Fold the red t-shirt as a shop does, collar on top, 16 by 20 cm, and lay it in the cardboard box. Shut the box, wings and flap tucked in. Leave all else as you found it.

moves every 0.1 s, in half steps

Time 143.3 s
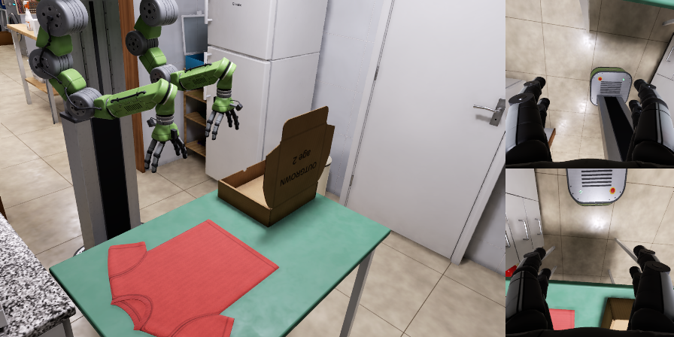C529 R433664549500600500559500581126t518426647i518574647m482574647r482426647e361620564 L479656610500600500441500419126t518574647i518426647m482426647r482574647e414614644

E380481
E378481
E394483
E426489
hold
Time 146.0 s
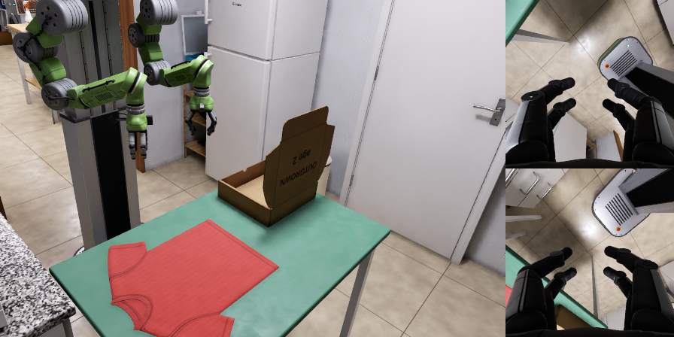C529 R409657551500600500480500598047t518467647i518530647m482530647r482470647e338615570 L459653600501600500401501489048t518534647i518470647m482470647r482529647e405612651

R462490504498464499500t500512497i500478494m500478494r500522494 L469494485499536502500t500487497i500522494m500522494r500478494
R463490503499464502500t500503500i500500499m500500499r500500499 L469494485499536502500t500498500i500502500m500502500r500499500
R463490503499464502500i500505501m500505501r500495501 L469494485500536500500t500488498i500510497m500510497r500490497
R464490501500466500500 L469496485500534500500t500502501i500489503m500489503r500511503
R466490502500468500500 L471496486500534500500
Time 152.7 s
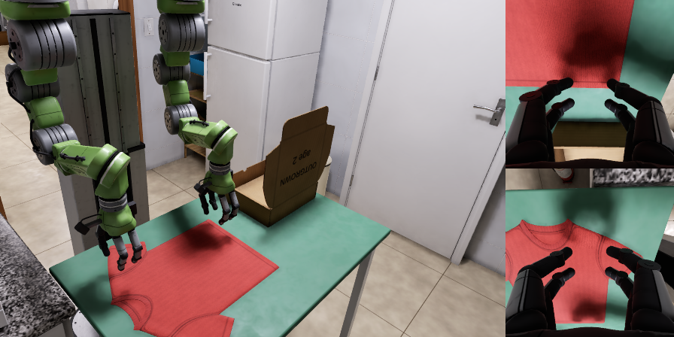C529 R431667425500600501426500567049t518467647i518533647m482533647r482467647e375618477 L487670481500600501426500567049t518533646i518467647m482467647r482533647e448621546

R511544480 L504540498499500501500
R508548486 L504540498
R507548490 L503538500
R505548491 L500536500
R503544494 L500530500
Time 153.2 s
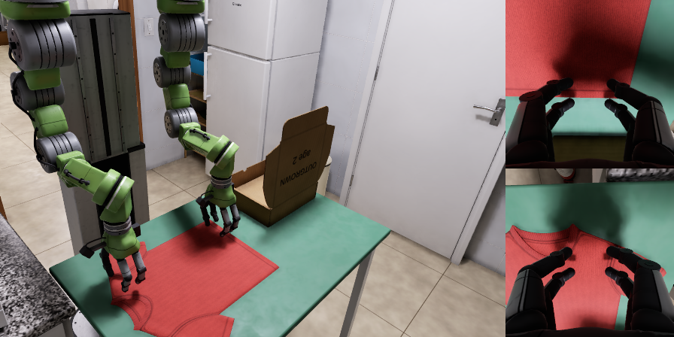C529 R433680421500600500426500567049t518467647i518533647m482533647r482467647e378623475 L488681481499600500426499567049t518533646i518467647m482467647r482533647e448624546

R500538497 L501524501
R500522500 L500514503
hold
hold
hold
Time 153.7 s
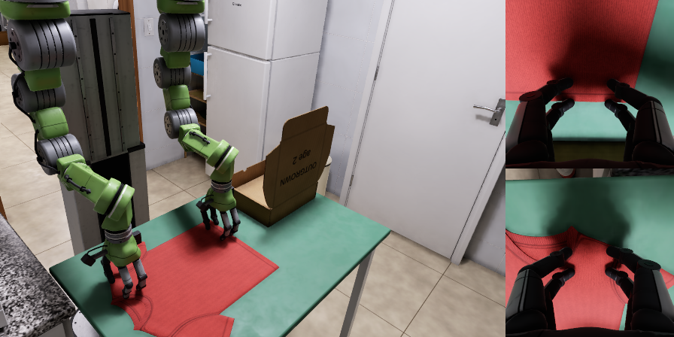C529 R433684421500600500426500567049t518467647i518533647m482533647r482467647e378624475 L488683481500600500426500567049t518533646i518467647m482467647r482533647e448625546

hold
R499498501
R497498503 L497500503
Re501510499
hold
L499498501
hold
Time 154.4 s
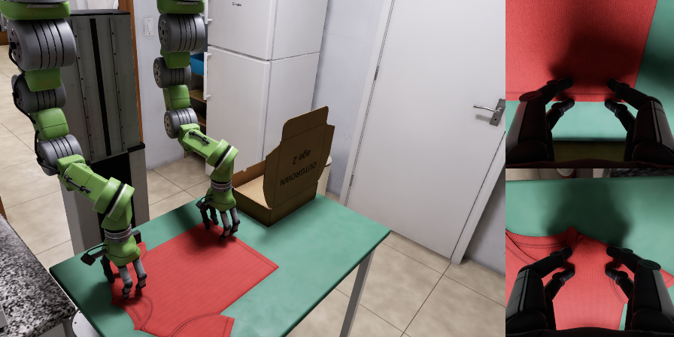C529 R433683421501600500426500567049t518467647i518533647m482533647r482467647e378625475 L487683481500600500426500567049t518533646i518467647m482467647r482533647e447625547

hold
R499502501 L499502501
R499504501
R499506501 L499502501
R499506501 L499502501
R499508501
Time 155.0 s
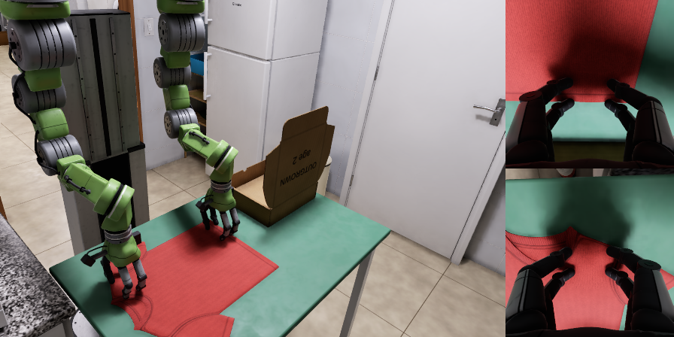C529 R433684421501600500426500567049t518467647i518533646m482533646r482467647e378625475 L487684481500600500426500567049t518533646i518467647m482467647r482533647e447625547

L500502500
R499506501 L500504500
R499504501
Rm500501501 Lm500499500
Ri500501501 L500504500500500500500i500499500
hold
Rr500499501
hold
Rt500503500i500497500m500498500r500502500 Lt500498500i500503500m500502500r500497500
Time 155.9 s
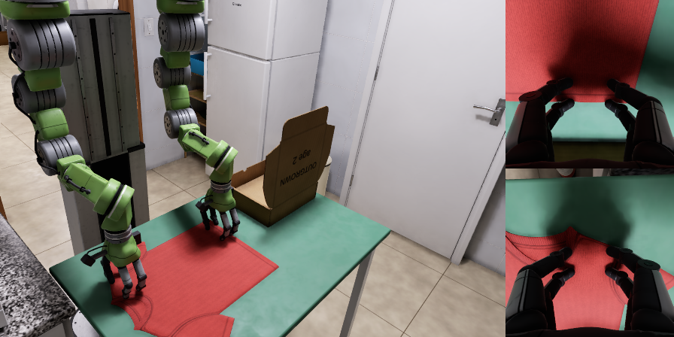C529 R433684421501600500426500567049t518467647i518532647m482533647r482467647e378625475 L488684481500600500426500567049t518533646i518467647m482467646r482533647e447625547

Rt500505500i500495500m500495500r500505500 Lt500496500i500505500m500505500r500495500
Rt500505500 Lt500495500
Rt500505500i500495500m500495500r500505500 Lt500496500i500505500m500505500r500495500
Rt500505500i500495500m500495500r500505500 L499504501t500496500i500505500m500505500r500495500
Rt500505500i500495500m500495500r500505500 Lt500496500i500505500r500495500
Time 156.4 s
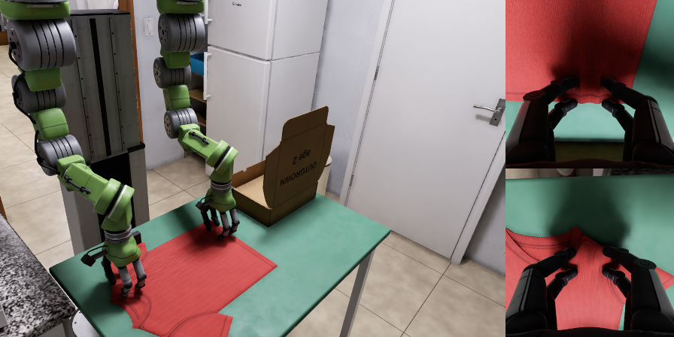C529 R433684421501600500426500567036t518474647i518526647m482527646r482473647e378625475 L488684481500600500426500567037t518527646i518474647m482473646r482527646e447625547

R499506501t500505500i500495500m500495500r500505500 Lt500496500i500505500m500504500r500495500
Rt500505500i500495500m500495500r500505500 Lt500496500i500505500m500504500r500495500
Rt500505500i500495500m500495500r500505500 Lt500496500i500505500m500504500r500496500
Rt500505500i500495500m500496500r500505500 Lt500496500i500505500m500504500r500496500
Rt500505500i500495500m500496500r500505500 Lt500496500i500505500m500504500r500496500
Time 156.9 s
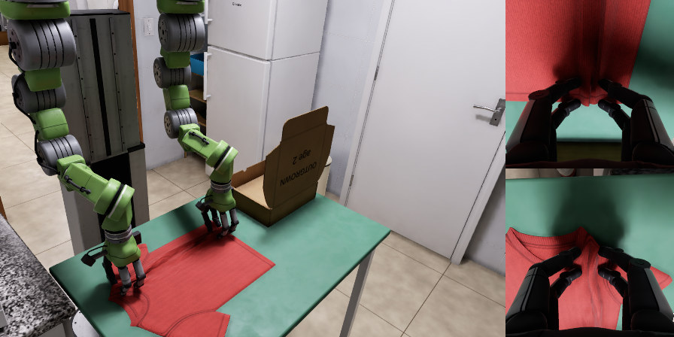C529 R433684421501600500426501567022t518481647i518519646m482520646r482480646e378625475 L488684481500600500426500567025t518521646i518480647m482479646r482521646e447625547

Rt500505500i500495500m500496500r500505500 L499504501t500496500i500505500m500504500
Rt500505500i500495500m500496500r500505500 Lt500496500i500505500m500504500r500496500
Rt500505500i500495500m500496500r500505500 Lt500496500i500505500m500504501
Rt500505500i500495500m500496500r500505500 L499506501t500496500i500505500r500497501
Rt500505500i500496500r500504500 Lt500496500i500505500m500504501r500497501
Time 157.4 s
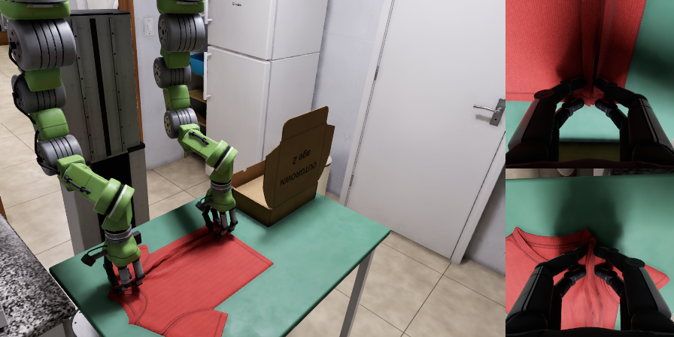C529 R433684421501600500426501567009t518488646i518513646m482515646r482486646e378625475 L487684481500600500426500567013t518515646i518486647m482484646r482517646e447625547

Rt500505500i500495500m500496500r500504500 L499504501t500496500i500505500m500504500r500496500
Rt500505500i500495500r500504500 Lt500496500i500505500m500505500r500496500
Rt500505500i500495500m500496500r500504500 Lt500496500i500505500m500505500r500496500
R499506501501500501500t500505500i500494500m500496501r500505500 Lt500495500i500506499m500504500r500496500
Rt500500499i500499499m500496500r500505500 Lt500495500i500506499m500505500r500496500
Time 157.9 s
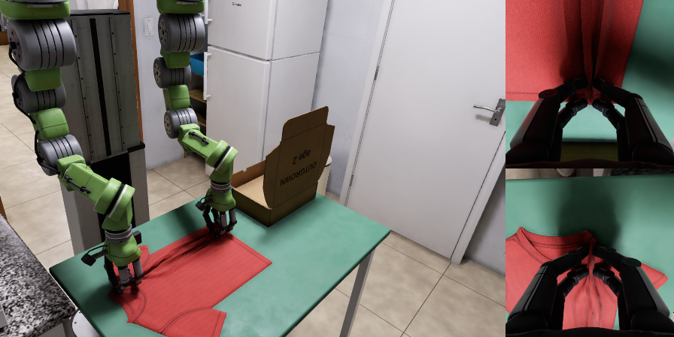C529 R433684421500600500426501567002t518492648i518511648m482512647r482491647e378625475 L487684481500600500426500567005t518511647i518490647m482490647r482511646e447625547

Rm500495500r500505500 Lt500494500i500504499m500505500r500496500
Rt500500499m500493499r500506499 Lt500499499i500502499m500505500r500495500
R497506500r500502499 L500504503m500506500r500495500
Rt500506498i500491497m500491496r500510496 Lm500504500r500494500
R499506501t500512495i500482492m500483491r500519491 Lt500498499i500503499m500504499r500497499
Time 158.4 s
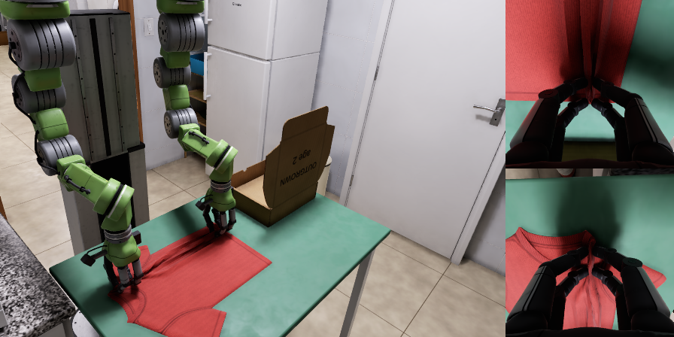C529 R433684421501600500426500567002t518492647i518510647m482510647r482491647e378625475 L487684481500600500426500567005t518511647i518490647m482491648r482510648e447625547

Rt500516492i500475488m500476487r500526486 L499504501t500491497i500512495m500512494r500489495
Rt500516492m500476487 Lt500486494i500520490m500520489r500480490
Lt500482491i500525486m500525485r500475486
Lm500525486
Lt500483492
R499506501 Li500524487
hold
L501504501
hold
hold
L499504501
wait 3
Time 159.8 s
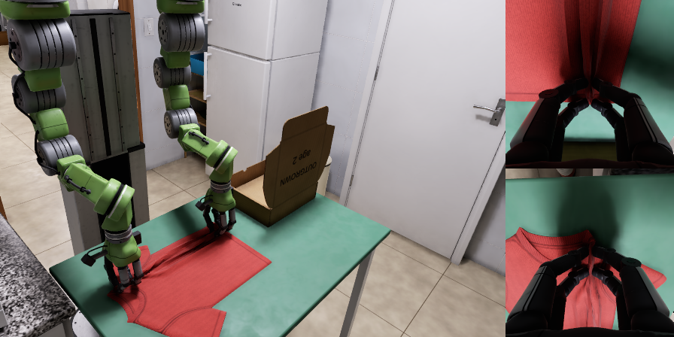C529 R433684421501600500426500567001t518493646i518509647m482510647r482492647e378625475 L487684481500600500426500567002t519509647i518491647m482492647r482509647e447625547

hold
L499506501
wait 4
L500504503
hold
hold
hold
L499506501
hold
hold
hold
L499504501
hold
hold
R499500501499500501500 L501498501
R500492500 L503490500499500499500
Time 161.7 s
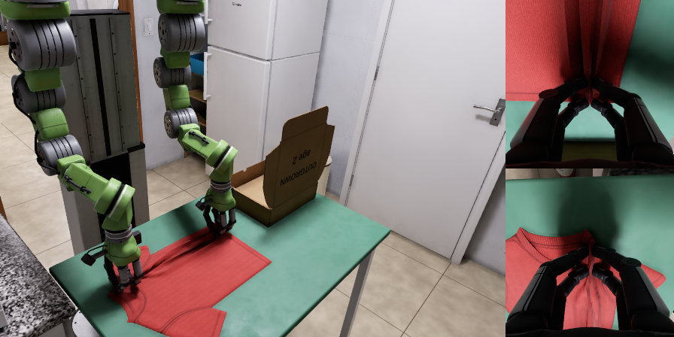C529 R433684421500600500426500567001t518493646i518509647m482510647r482492647e378625475 L488683481500600500426500567002t519509647i518491647m482492647r482509647e447625547

R501484499499500499500 L501482499
R501478499 L501476499499500499500
R501474499497500497500 L503474500497500497500
R503472497 L504472498
R501470499497500497500 L503472497497500497500
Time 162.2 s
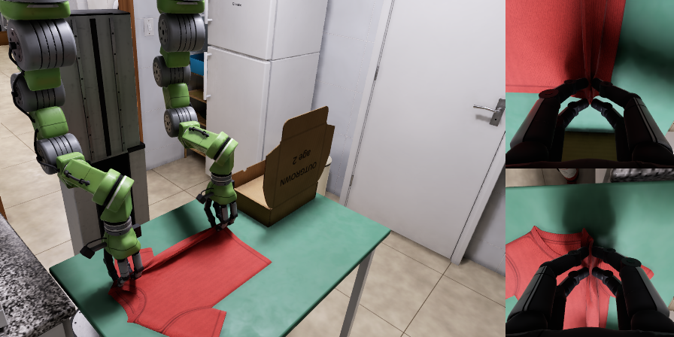C529 R434678421502600498426503567001t518493646i518509647m482510647r482492647e378624475 L489677480502600498426503567002t519509647i518491647m482492647r482509647e447624547

R503470497497500497500 L503470497496500496500
R504468496496500496500 L504468496494500495500
R506468497494500495500 L506468497495500493500
R506466497494500495500 L506466497495500493500
R503466497494500495500 L504466496494500495500
